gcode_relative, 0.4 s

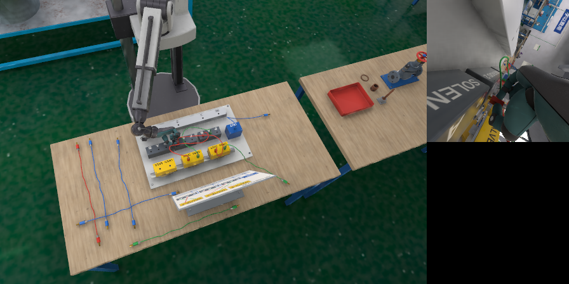R 705 -86 879, 81 49 -34, -54 83 -10, 0, tips 16 36 105, 19 57 104, 7 32 70, -7 29 64, -17 31 57. Base. Camera 1343 -264 2276, -37 23 -90, 36 93 9

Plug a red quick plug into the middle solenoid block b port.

G91 G1 X-0.8 Y0.0 Z-9.3
